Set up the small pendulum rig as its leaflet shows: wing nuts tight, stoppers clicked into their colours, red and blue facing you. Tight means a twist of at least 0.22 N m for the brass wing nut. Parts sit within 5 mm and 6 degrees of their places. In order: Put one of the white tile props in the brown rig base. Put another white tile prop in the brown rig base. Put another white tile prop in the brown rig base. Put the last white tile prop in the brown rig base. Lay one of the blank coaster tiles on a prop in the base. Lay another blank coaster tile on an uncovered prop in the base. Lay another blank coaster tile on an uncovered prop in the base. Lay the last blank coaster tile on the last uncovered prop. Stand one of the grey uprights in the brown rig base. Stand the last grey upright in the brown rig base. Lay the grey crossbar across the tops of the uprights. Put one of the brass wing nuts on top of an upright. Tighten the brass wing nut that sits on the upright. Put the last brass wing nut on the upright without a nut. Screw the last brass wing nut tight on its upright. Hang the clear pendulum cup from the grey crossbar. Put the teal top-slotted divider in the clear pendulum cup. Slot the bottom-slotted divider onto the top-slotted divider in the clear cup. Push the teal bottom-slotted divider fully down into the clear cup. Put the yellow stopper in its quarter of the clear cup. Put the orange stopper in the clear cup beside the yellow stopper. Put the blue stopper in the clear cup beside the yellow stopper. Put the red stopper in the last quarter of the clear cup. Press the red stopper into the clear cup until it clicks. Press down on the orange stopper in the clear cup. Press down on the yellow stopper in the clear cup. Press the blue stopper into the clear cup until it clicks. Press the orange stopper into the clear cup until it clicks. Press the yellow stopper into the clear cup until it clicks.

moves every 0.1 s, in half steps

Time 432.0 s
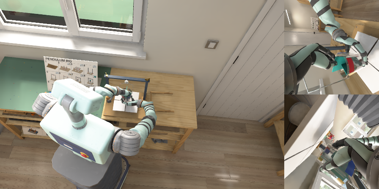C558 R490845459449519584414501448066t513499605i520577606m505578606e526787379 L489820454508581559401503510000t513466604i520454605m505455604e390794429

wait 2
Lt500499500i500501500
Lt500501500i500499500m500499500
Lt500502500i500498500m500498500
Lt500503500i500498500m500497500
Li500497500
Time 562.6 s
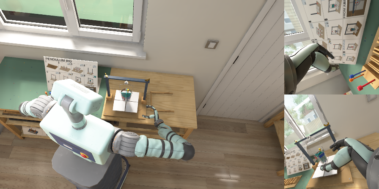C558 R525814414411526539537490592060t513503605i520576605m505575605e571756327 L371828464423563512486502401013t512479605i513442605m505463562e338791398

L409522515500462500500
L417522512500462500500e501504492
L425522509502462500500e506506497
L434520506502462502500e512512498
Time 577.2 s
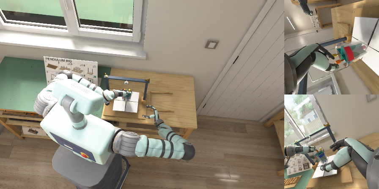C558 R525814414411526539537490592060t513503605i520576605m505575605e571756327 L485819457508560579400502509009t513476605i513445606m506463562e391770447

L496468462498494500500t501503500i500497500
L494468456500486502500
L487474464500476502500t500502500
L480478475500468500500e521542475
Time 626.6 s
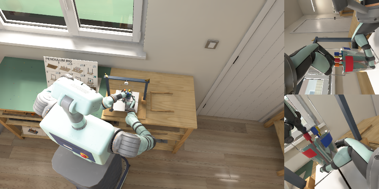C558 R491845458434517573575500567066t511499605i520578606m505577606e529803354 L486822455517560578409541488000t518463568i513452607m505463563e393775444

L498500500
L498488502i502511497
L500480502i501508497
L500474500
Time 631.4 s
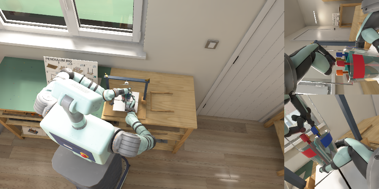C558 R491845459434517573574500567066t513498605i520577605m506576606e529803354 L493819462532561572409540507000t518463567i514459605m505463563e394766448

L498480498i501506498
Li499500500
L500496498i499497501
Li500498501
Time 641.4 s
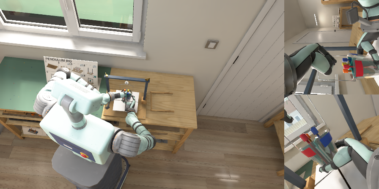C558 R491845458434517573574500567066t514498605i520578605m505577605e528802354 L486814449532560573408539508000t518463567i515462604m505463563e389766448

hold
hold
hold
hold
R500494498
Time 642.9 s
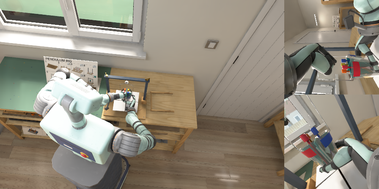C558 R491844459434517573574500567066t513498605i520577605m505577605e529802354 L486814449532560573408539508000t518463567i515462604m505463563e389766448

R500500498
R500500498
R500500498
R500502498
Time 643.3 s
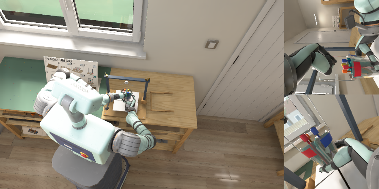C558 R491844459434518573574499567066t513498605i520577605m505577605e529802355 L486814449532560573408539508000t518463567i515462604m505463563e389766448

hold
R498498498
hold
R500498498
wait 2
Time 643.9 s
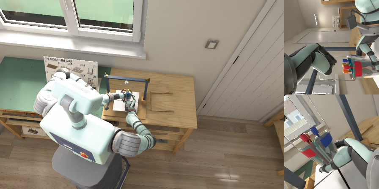C558 R491845459434518573574499567066t513498605i520577605m505577605e529802355 L486814449532560573408539508000t518463567i515462604m505463563e389766448

Rt501507501i499496501m500498500
Rt499500500i499500500m499500500
Rt500499500i500501500m500501500
Rt500499500i500501500m500502500
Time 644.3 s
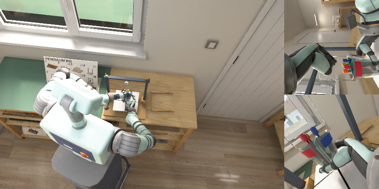C558 R491845459434518573574499567070t513496604i520579605m505578605e529802355 L486814449532560573408539508000t518463567i515462604m505463563e389766448

Rt500498500i500502500m500502500
Ri500502500m500502500
Ri500502500m500503500
Rt500501500i500502500m500503500
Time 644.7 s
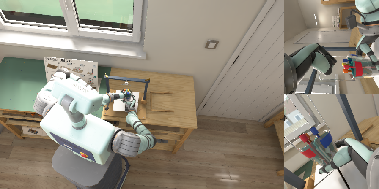C558 R491845459434518573574499567074t513494604i520582605m505581605e529802355 L486814449532560573408539508000t518463567i515462604m505463563e389766448

Rt500496500i500506500m500507500
Rt500495499i500507499m500508500
hold
hold
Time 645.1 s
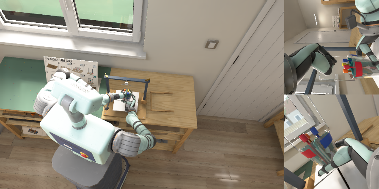C558 R491845459434518573574499567081t513490603i520587605m505589606e529802355 L486814449532560573408539508000t518463567i515462604m505463563e389766448

hold
hold
hold
R512494484
R526490468
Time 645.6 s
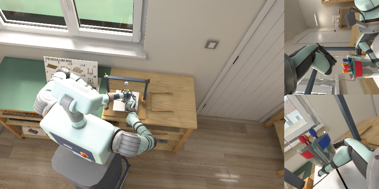C558 R493845457434518573574499567081t512490603i520587605m505589605e530802354 L486814449532560573408539508000t518463567i515462604m505463563e389766448

R531488463
R531488463
R529488461e536490470
R530486459
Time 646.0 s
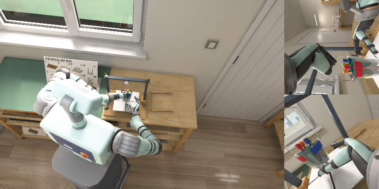C558 R500843449434518573574499567081t512490603i520587605m505589605e537800346 L486814448532560573408539508000t518463567i515462604m505463563e389766448

R541484448
R549478434 L498496498
R554476425
R550476430
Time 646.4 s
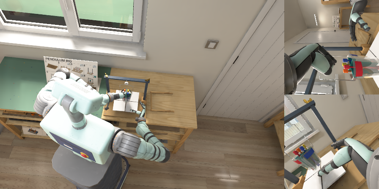C558 R511839435434519573574499567081t512490603i520587605m505589605e548795333 L486814448532560573408539508000t518463567i515462604m505463563e389766448

R528484457
R508494485
hold
hold
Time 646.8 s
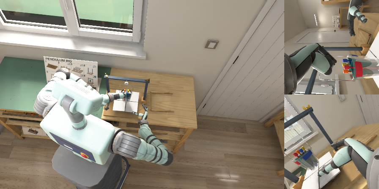C558 R514838431434518573574499567081t512490603i520587605m505589605e551793329 L486814448532560573408539508000t518463567i515462604m505463563e389766448

hold
hold
R498496498
hold
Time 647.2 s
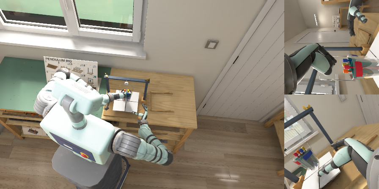C558 R514838431434518573574499567081t512490603i520587605m505589605e551793329 L486814448532560573408539508000t518463567i515462604m505463563e389766448

hold
R496498501
hold
hold
L479472507500490500500
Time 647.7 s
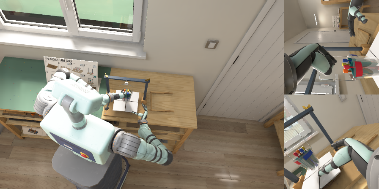C558 R513838432434518573574499567081t512490603i520587605m505589605e551793329 L486814449532560573408539508000t518463567i515462604m505463563e389766448

L460444518500480498500e471480506
L453436523500478498500
R498496498 L455438525500478500500
L468446527502482500500
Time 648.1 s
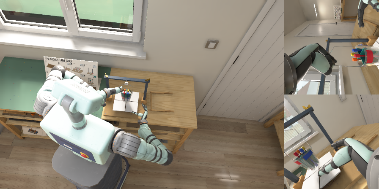C558 R513838431434518573574499567081t512490603i520587605m505589605e551793329 L477801453521560577408540494000t518463567i515462604m505463563e381762449

L480458529502488500500
L492466531
L499472533e495468509
L500482524e499476506
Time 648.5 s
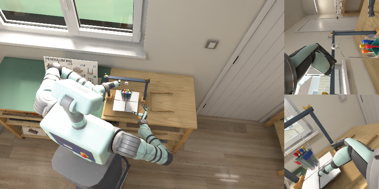C558 R513838432434518573574499567081t512490603i520587605m505589605e551793329 L474794461517560578409540489000t518463567i515462604m505463563e379756451

L500490516e499486504
L499494510e500490502
L499496508
L499496508
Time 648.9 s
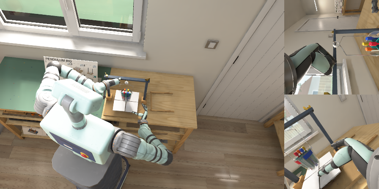C558 R513838431434518573574499567081t512490603i520587605m505589605e551792329 L474793464517560578409540489000t518463567i515462604m505463563e378754451

L499498506
L499498506
L499498506
L499498504
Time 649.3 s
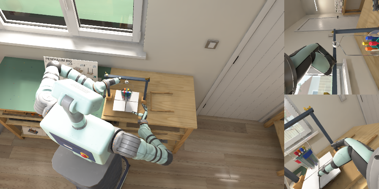C558 R513838431434518573574499567081t512490603i520587605m505589605e551793329 L475793465517560578409540490000t518463567i515462604m505463563e378753451

hold
L498498500
L498498498i499497501
L497498494
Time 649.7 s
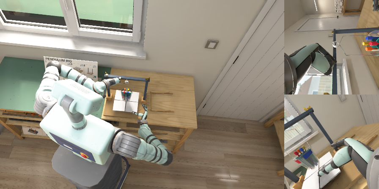C558 R513838431434518573574499567081t512490603i520587605m505589605e551793329 L475793465517560578409540490000t518463567i515462604m505463563e378754451

L497498492i499497501
L497496492i499496501
L496496486i500498501
L491498463i500499500
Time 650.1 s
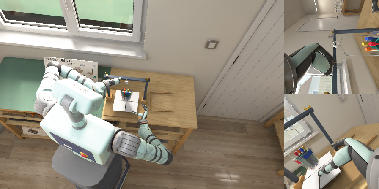C558 R513838432434518573574499567081t512490603i520587605m505589605e551793329 L474793463517560578409540489000t518463567i514460605m505463563e378754451

L483498440e499524494
L477496429e501530492
L477498427e501538490
L477498427e506546485
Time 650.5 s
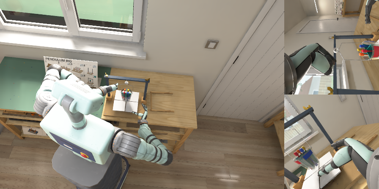C558 R513838431434518573574499567081t512490603i520587605m505589605e551793329 L470793449517560578409540490000t518463567i515459604m505463563e378761449

L480498432i500501500e508546483
L488498457e506530487
Le501510496
L498498498
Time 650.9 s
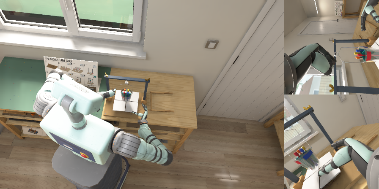C558 R513838431434518573574499567081t512490603i520587605m505589605e551793329 L468793440517560578409540490000t518463567i514460605m505463563e379768447

hold
hold
hold
hold
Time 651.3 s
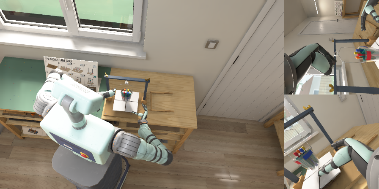C558 R513838432434518573574499567081t512490603i520587605m505589605e551793329 L468793440517560578409540489000t518463567i515460605m505463563e379768447

hold
hold
hold
hold
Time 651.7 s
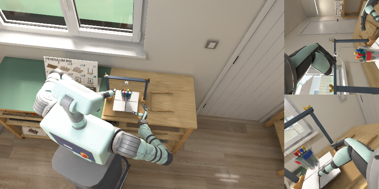C558 R513838431434518573574499567081t512490603i520587605m505589605e551793329 L468793440517560578409540489000t518463567i515460605m505463563e379768447

hold
hold
hold
hold
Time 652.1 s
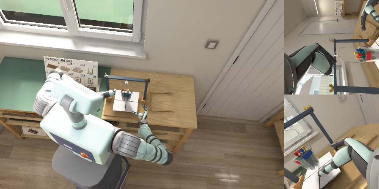C558 R513838432434518573574499567081t512490603i520587605m505589605e551793329 L468793440517560578409540489000t518463567i515460605m505463563e379768447

done
